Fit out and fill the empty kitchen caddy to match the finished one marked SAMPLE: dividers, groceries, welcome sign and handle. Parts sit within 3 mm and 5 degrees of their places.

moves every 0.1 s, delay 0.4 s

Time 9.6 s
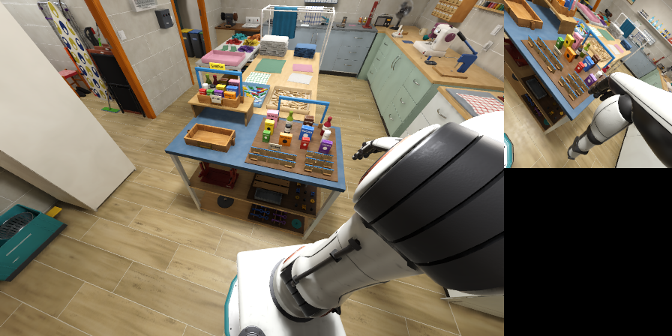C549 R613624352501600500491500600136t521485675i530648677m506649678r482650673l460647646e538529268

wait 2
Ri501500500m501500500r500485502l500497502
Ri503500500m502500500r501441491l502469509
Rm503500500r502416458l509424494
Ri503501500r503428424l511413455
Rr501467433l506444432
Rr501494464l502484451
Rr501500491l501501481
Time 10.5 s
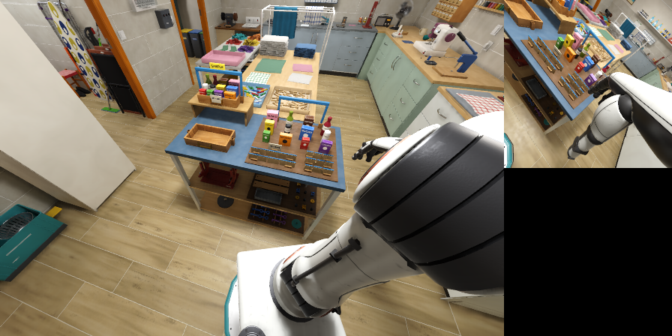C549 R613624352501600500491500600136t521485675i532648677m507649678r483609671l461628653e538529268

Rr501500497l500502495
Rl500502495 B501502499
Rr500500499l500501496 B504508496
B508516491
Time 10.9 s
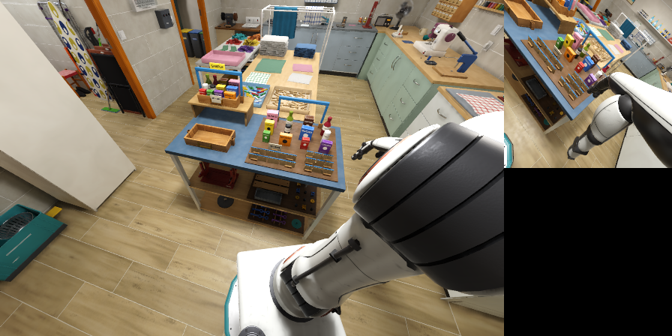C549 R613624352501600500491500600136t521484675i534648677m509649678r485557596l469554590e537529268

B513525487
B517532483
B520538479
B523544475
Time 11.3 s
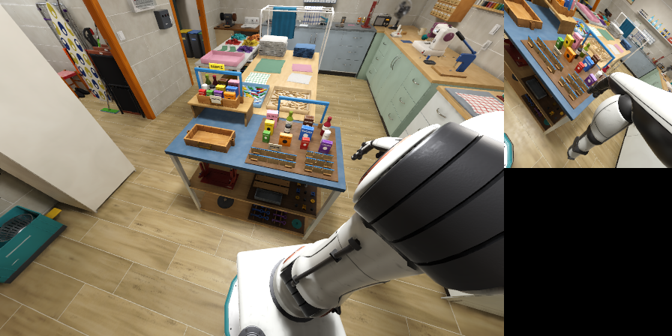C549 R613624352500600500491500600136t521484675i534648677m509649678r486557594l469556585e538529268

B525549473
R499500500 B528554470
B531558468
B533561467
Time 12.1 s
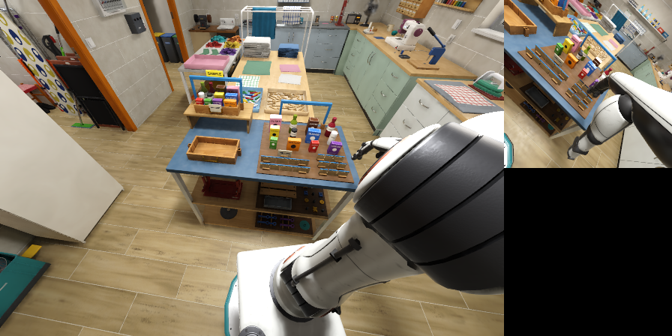C549 R613624352500600500491500600136t521484675i534648677m509649678r486557594l469556585e541529267

B530557469
R500499500 B527552471
B525548473
B522542477
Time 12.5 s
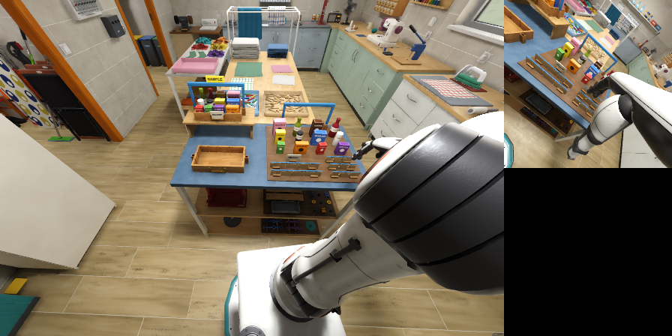C549 R613624352500600500491500600136t521484675i534648677m509649678r486557594l469556585e541529267

B519536480
B515529484
B511521489
B507513493
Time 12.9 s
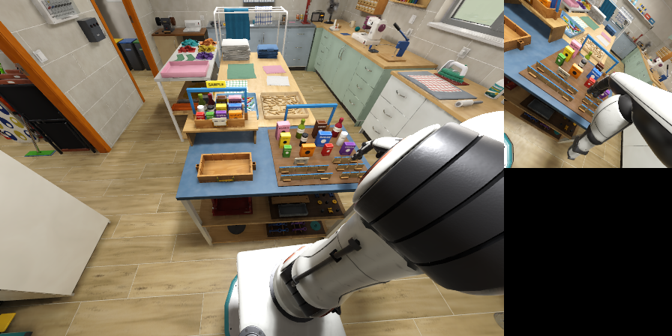C549 R614624352501600500491500600136t521484675i534648677m509649678r486557594l469556585e540529267

B503506497
hold
hold
hold
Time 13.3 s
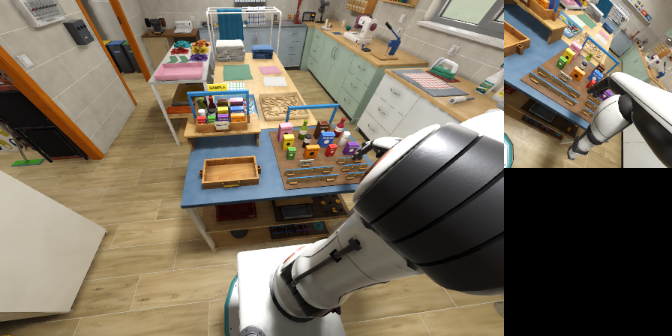C549 R614624352501600500491500600136t521484675i534648677m509649678r486557594l469556585e539529268

hold
R499500500
R500505500e500505500
R500513500e500514500
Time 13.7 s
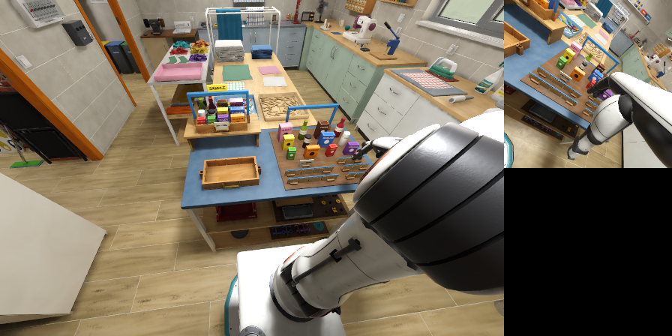C549 R613624352500600500491500600136t521484675i534648677m509649678r486557594l469556585e538529268

R499520500e500520500
R499522499e500521500
R500520499e500520500
R500514500e499517499
hold
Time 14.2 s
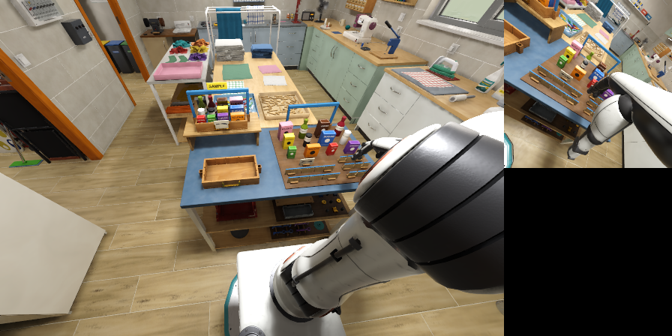C549 R614624352500600500491500600136t521484675i534648677m509649678r486557594l469556585e538528268

hold
hold
hold
hold
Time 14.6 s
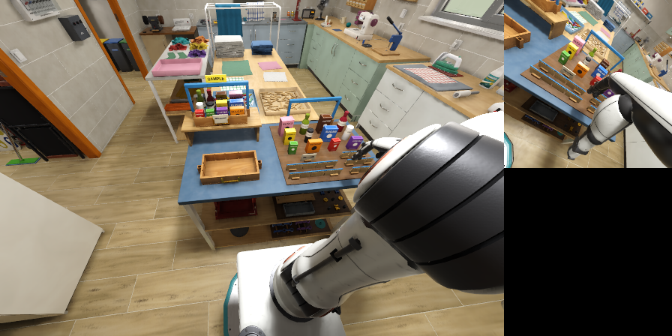C549 R613624352500600500491500600136t521484675i534648677m509649678r486557594l469556585e538529268

R504502508t500504501i500496501m500496500
R509504517501500500500t500509502i500490501m500491500
R514506527502500500500t500511501i500489500m500488500
R517507534504500500500t500513500i500493499m500488500
R519508539505500500500t500510500i500493499m500488500
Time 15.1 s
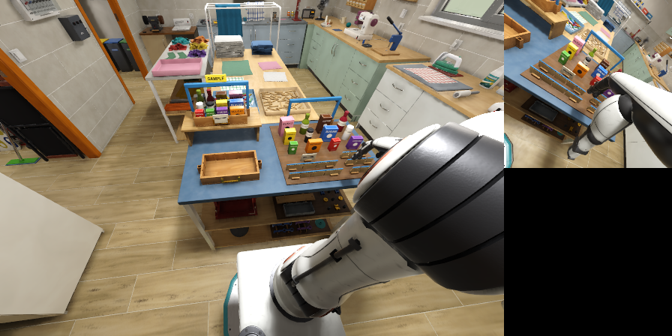C549 R613624352501600500491500600136t521484675i534648677m509649678r486557594l469556585e538529268

R521508541506500500500t500511500i500489500m500488500
R521509542507500500500t500511500i500488500m500488500
R521509542507501500500t500505500i500499500m500499500l501500499
R520509541507501500500t500518499i499494500m500492499r500501497l501500497
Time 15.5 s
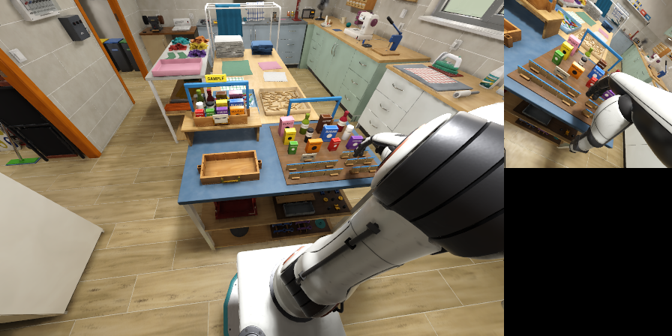C549 R619626363500600503491497600118t522497677i534635678m509637678r486557594l469556585e547530274

R520510541507500500500t500502500i500497500m500498500r500501500l501500500
R519511542507500500500t500509500i500493500m500493500r500500499l500500499
R517513542507501500500t500493500i501500500m500501501r500500502l500500501
R513514539507501499500t500496500i500501500
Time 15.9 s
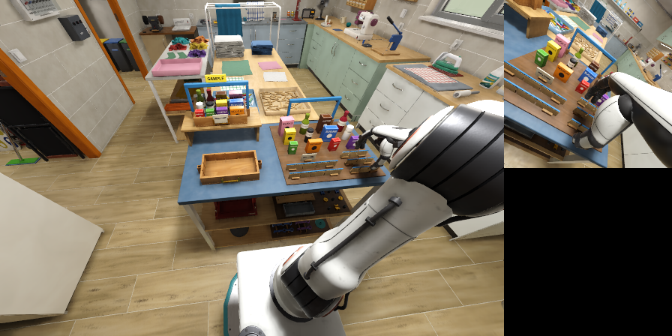C549 R629630382498600510491490599093t522509677i534624678m509624678r486557594l469556585e560535285

R510514535
R506512527504500499500t500498500
R502509518
R500504508
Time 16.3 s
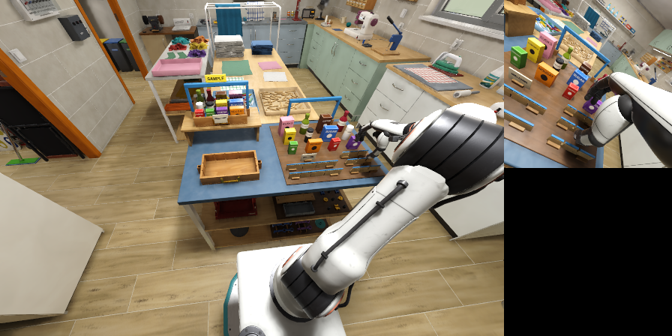C549 R637635400497598517491483598081t522517677i534620678m509619678r486557593l470556584e572543296

hold
hold
hold
hold
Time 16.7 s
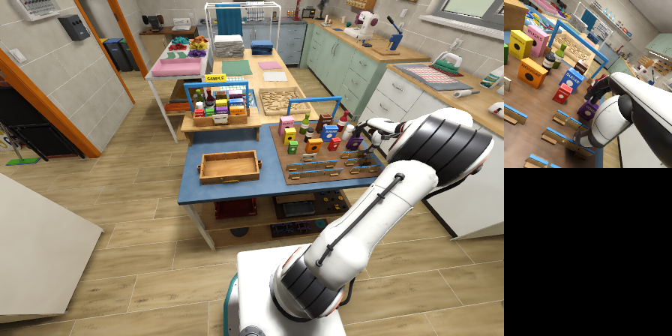C549 R641641412497598521491479597088t521512677i533622678m509621678r486557594l470556584e577550303

R499498499
hold
R499498499
hold
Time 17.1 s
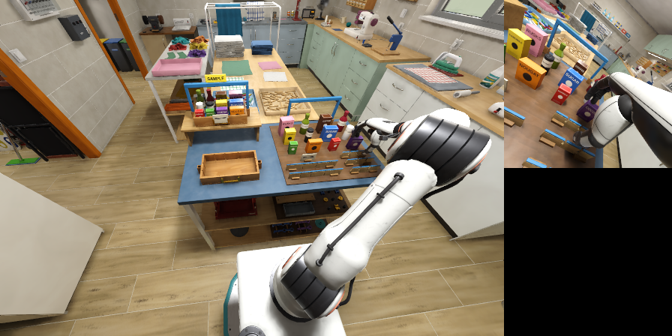C549 R641642413498598522491478597088t521512677i533622678m509621678r486557594l470556584e577550304

hold
R498501498t500506500i500495500m500494500
R498504498t500511500i500489500m500488500
R499506499t500512500i500489500m500488500
R499506499t500511500i500488500m500487500
R499505498t500509500i500488500m500487500
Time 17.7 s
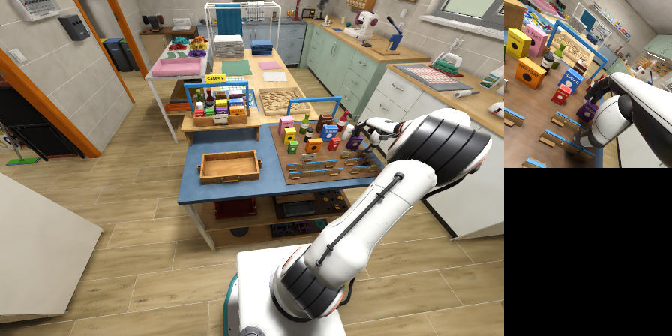C549 R641641413498597522491478597088t521512677i533622678m509621678r486557594l470556584e577550304

R499504498500501500500t500509500i500487500m500487500
R499504499t500509500i500487500m500487500
R498503499t500510500i500487500m500487500
R498503499t500510500i500492500m500494500
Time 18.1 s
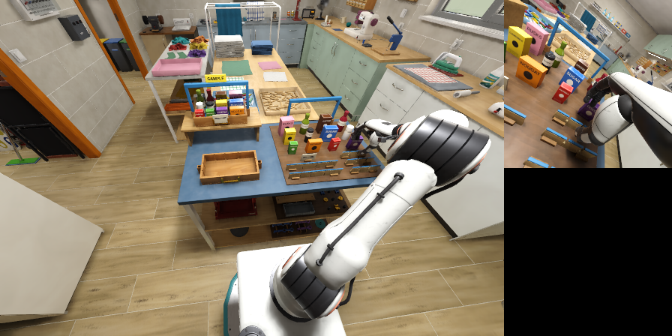C549 R641644412498598522491478597063t521524677i533610678m509608678r486557594l470556584e578550304

R499503499t500511500i500494500m500495499
R499503499t500504499i500496499m500496498
R499502498t501514495i499490497m500490496r500500497l501500498
R499502498t500503500i500499500m501500500r500499500l501500500
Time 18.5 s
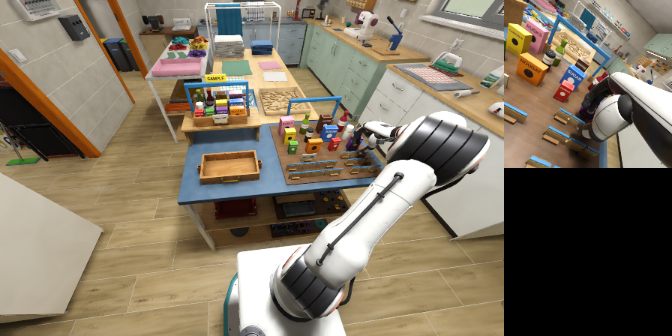C549 R641646412498598522492478597036t522535677i534593678m509591679r486557594l470556584e578551304

R499502499t500507499i500497500m500499500r500500499l500500499
R499502499t501514496i499494498m500496498r500501497l500501497
R499501499t499498501i500502500m500502501r500500501l500500501
R499501499r500500502
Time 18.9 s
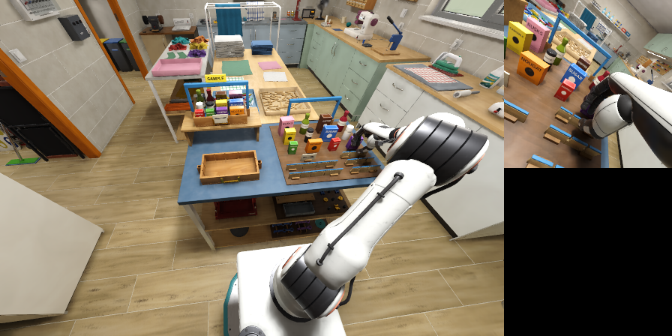C549 R640648412498598522492478597017t522545676i533585677m509584677r486557593l470556584e578551304

Ri501507502l500500502
R499500499l500500501
R499500499
hold
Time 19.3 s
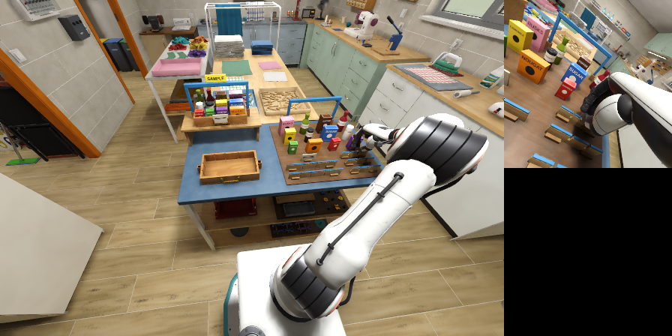C549 R640649412498598522492478597001t523558673i533579676m509580675r486557591l470556582e579551305

R499500499
R499507499
R499514499
R499517499
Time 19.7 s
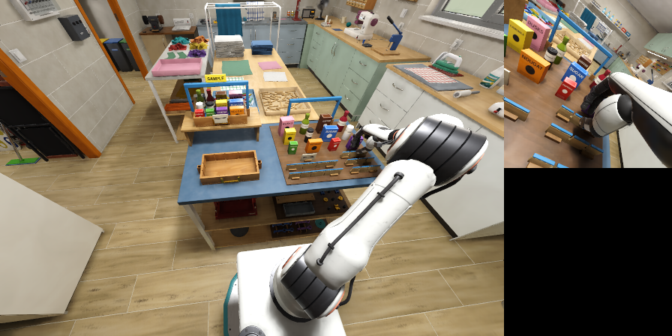C549 R641650412498598522492478597017t521547676i533586678m509586678r486557594l469556585e579552305

R499513499
R499507499
hold
hold
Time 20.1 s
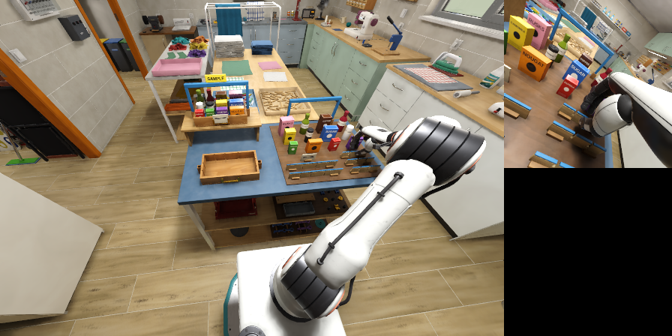C549 R640653412498598522492478597017t521547676i533586678m509586678r486557594l469556585e580553306

Rt500503500i500498500m500497500
R499499499t500505500i500496500m500495500
Ri500496500
Rt500505500i500496500m500495500
Rt500504500i500496500m500495500
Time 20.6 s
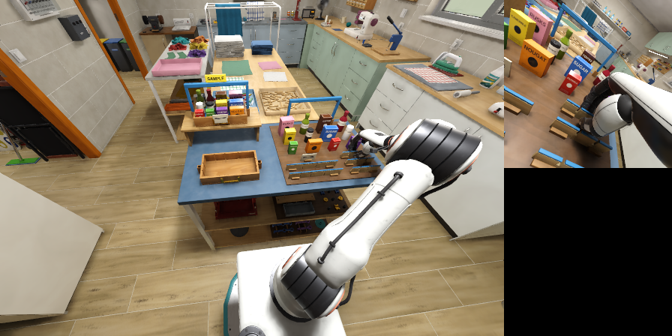C549 R640657412498598522492478597017t521547676i533586678m509586678r486557594l469556585e581554306

Rt500504500i500496500m500495500
Rt500504500i500495500m500499500
Rt500499500i500495500m500500499
Rt501506498i499497499m499495498
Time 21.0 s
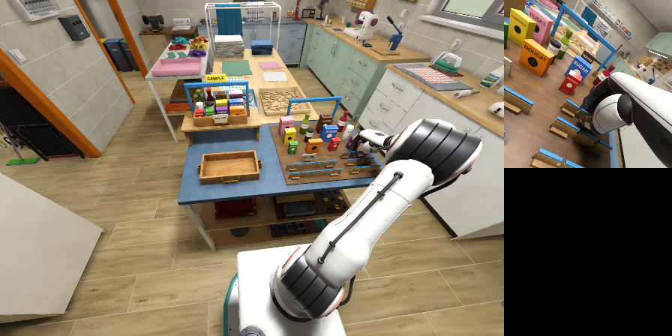C549 R640657412498598522492478597006t521553677i534581678m509580678r486557594l469556585e581554306

Rt502522492i498491496m499487495r500500497l501500497
Rt504536484i496484492m498481491r500500496l501501496
Rt505540481i496481491m498480489r500500496
R499497498m498480489r500500496l501501496
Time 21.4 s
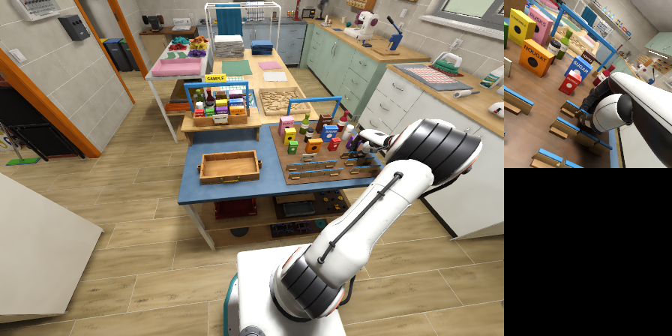C549 R640657412498598522492478597003t521554677i534578679m509579678r486557594l469556585e581554306

R498489497r500500496
R496480495499500500500m503479489r500500496l501501497
R486476491499499500500r500501496l500501497
R473479489500498500500
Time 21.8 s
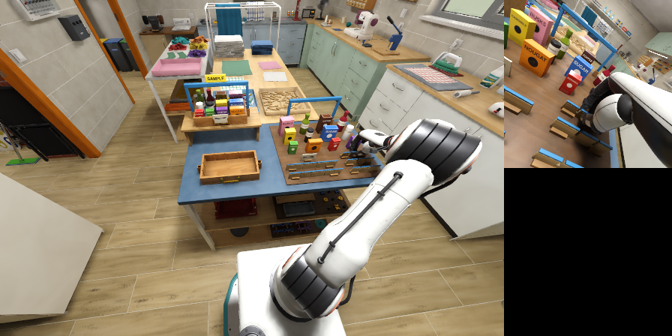C549 R640657412498598522492478597000t521557676i534577677m505577678r486557590l470557581e581554306

R461483489499496500500t504539481i495480491r500501496l500501497
R453486489498493500500
R449489490498491500500t503539481r499501497l500501497
R447491491498489501500
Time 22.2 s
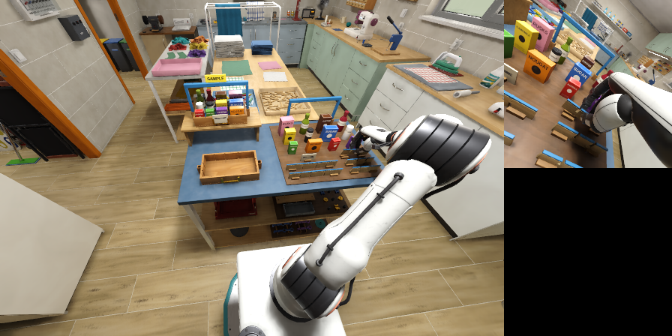C549 R636650409498598522491478597000t522557676i534577678m503575678r486558585l470558577e577550304

R447493492498488501500i496479491r499502498l500501498
R447494493498487501500
R447494494498487501500
R447495494498486501500t502539482m504480489r500502499
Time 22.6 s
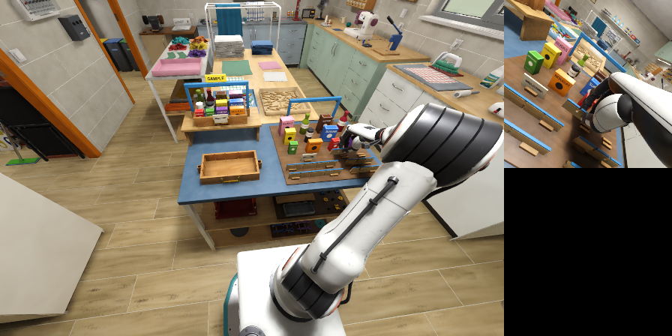C549 R617645406497598520481480596000t521557676i533578678m503575678r486558581l469559573e567542298

R447495493498485500500
R448495493497485500500
R448494493497484501500t501539481m494485492
R447495493498484501500
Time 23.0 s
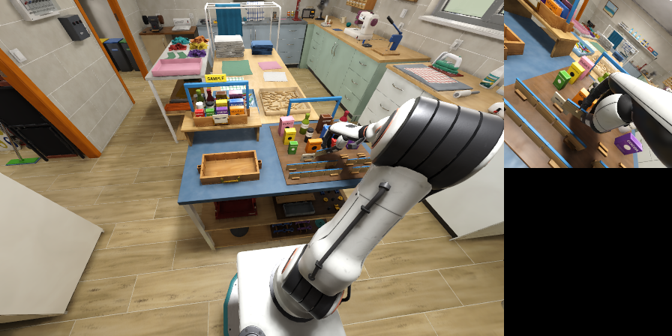C549 R594642403494598517463482591000t522557676i534577678m503575678r486560580l469560572e558537294

R448495494498484500500
R447495494498483500500t504539481m498480489
R447495494498483500500
R447495493498483500500t507539482i495482492m501479488
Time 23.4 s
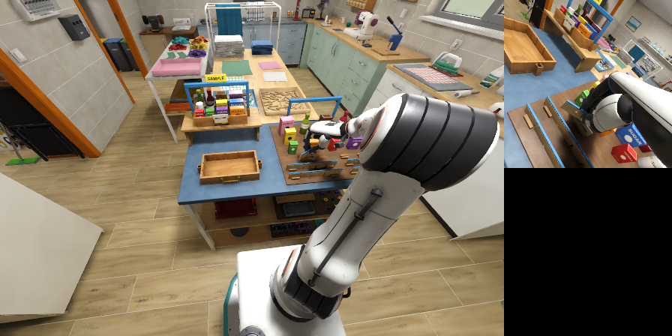C549 R571640401492599512443486581000t520557676i534576677m511577678r486561579l469560572e551535292

R448495493498484500500m503478488
R448495493498484500500
R446495493498483500500
R446495494498483500500m496481490
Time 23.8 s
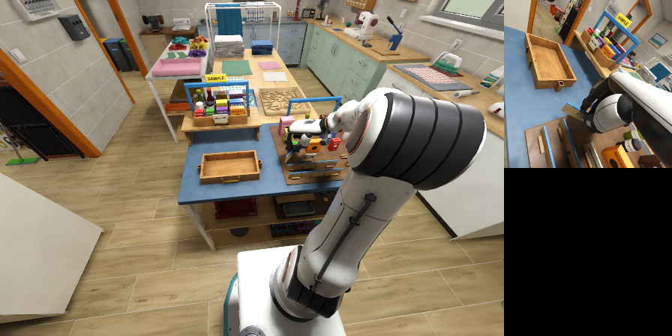C549 R548638398492599507425489565000t517557676i534575677m503577678r486561579l469560572e546533291

R448495494498485500500
R447495493499485500500
R448495493499485500500t509539482i498482492m498479489
R448495493499486499500
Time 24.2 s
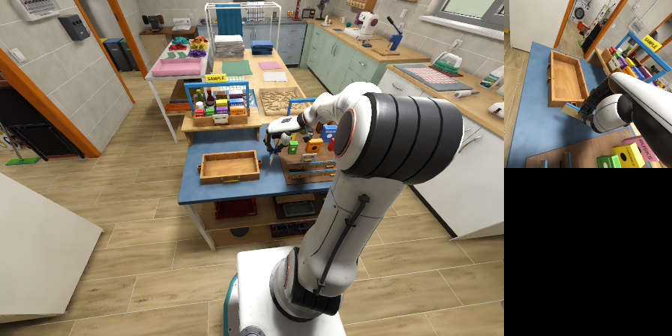C549 R525637396492600502411492545000t518557676i532575677m512577678r486561579l469560572e541533292

R448495494500487499500
R447495493500487500500m503478487
R448495492499488500500
R448496493499489500500
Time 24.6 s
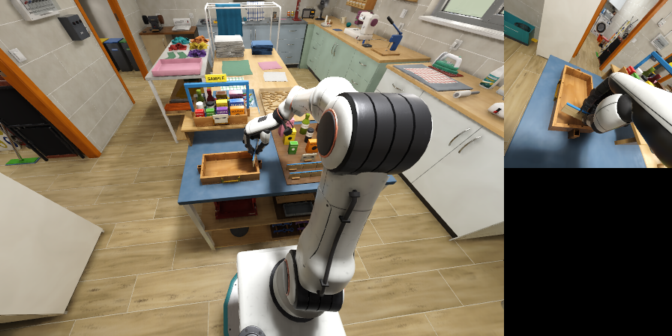C549 R503635393495600499403495524000t518557676i532575677m505577679r486561579l469560572e537534295

R448498494500490500500i495481491m500480488
R450499494500492501500
R454502495500494501500m497481489
R461506497501496501500t506540481m494483491
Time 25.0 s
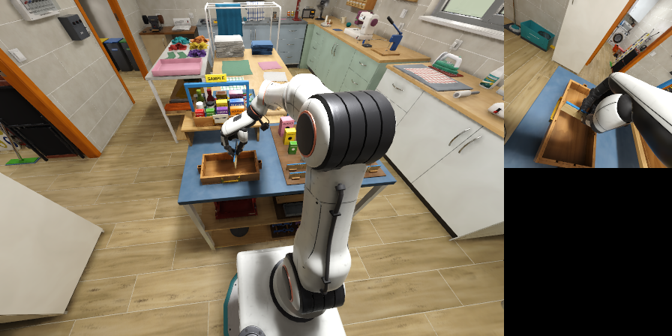C549 R480633391498600497400498505000t520557676i534576677m508577678r486561579l469560572e530536299

R473510500501498501500
R486511501i496482492m497480489
R496508501
Rm500479488
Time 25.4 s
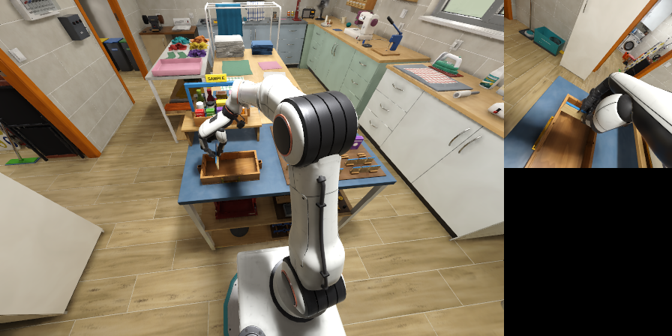C549 R459634389499600496400499493000t519557676i533575677m511577678r486561579l469560572e523539305

R502499500t508540481m505478487
hold
Rt506540481m496482490
Rt504540481m495483491
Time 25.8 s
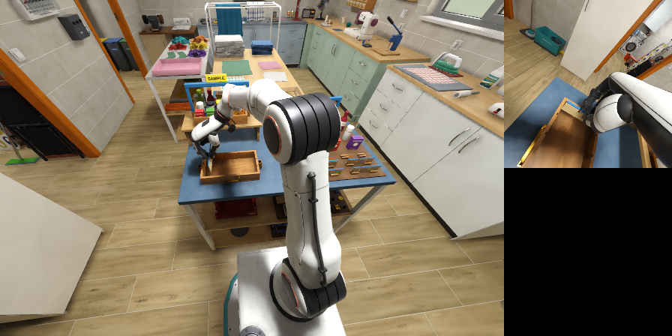C549 R453638390499600496400499492000t519557676i532576678m501575678r486561579l469560572e519541308

R502499499
R503499499m500480489
hold
Rm497481490
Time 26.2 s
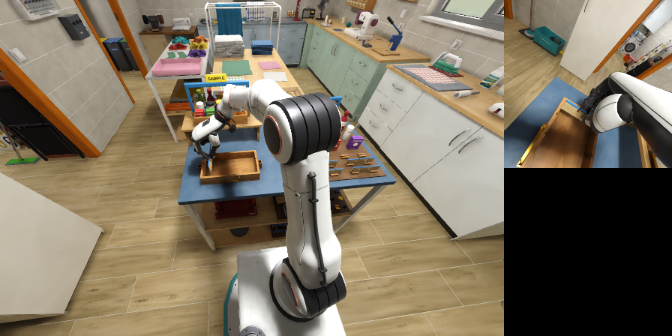C549 R453638390499600497400498492000t521557676i532576678m509576678r486561579l469560572e520541308

Rm494483491
hold
R500502499500499498500m498481489
R499508500500499494500
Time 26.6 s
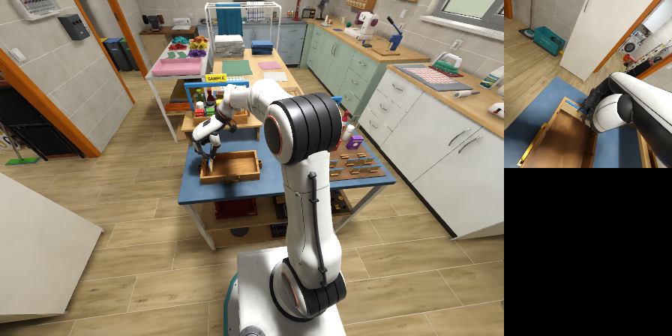C549 R453638390499600497400498492000t522556676i533576677m513576678r486561579l469560572e520541308

R498511500500498492500
R499510500500498492500
R500507499501499494500
R501502499501500497500
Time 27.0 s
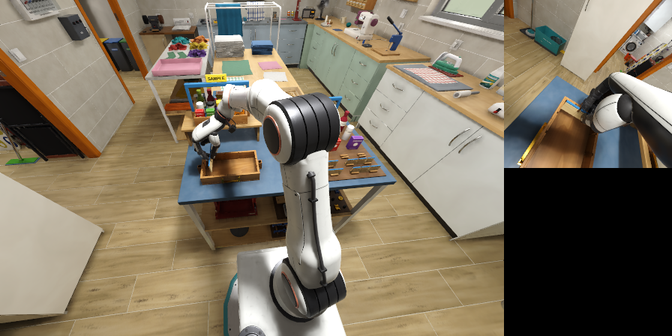C549 R453639390501600496400501492000t521557676i532576678m507576678r486561579l469560572e519541308

hold
hold
hold
R501502498499499500500
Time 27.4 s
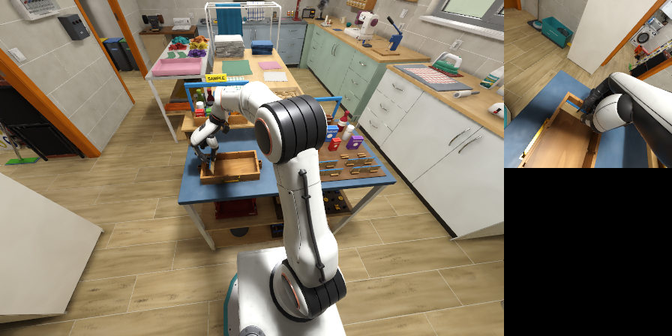C549 R453643390511599496401511490000t521557676i532576678m506576678r486561579l469560572e516544311

R501504498498498500500
R501505498
R501504499
R501502499t504539481m501480489
R501501500
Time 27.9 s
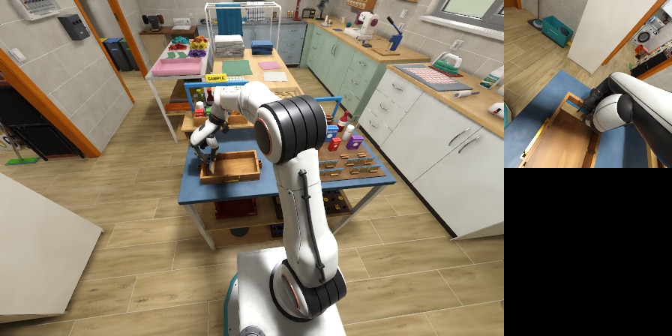C549 R453643390512599496401511489000t521557676i532576678m506576678r486561579l469560572e516544311

R501500499501500500500
R501500499502500501500
R501500498502500503500
R502500499501500504500
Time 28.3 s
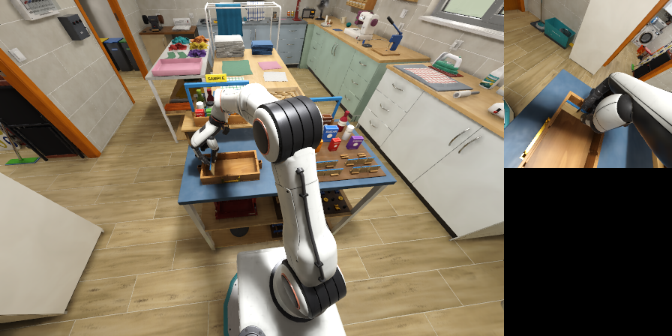C549 R453646390512599495401511488000t521557676i532576678m506576678r486561579l469560572e515545312

R503500499500500507500
R505501499500500509500
R507502499499500509500t503539482i497480491
R507502499499500508500
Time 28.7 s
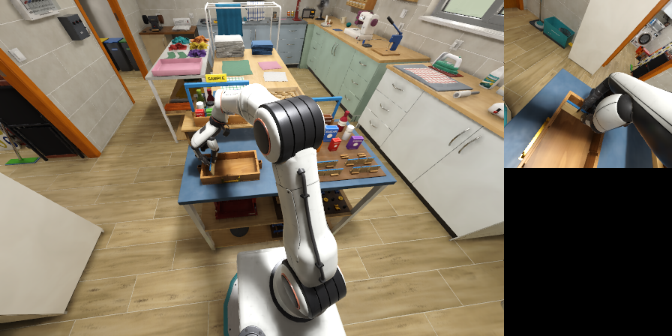C549 R453646390510599497401510488000t520557676i532576678m505576678r486561579l469560572e516544312

R505503499499500506500
R503502499500500504500
R502501500500500502500
hold
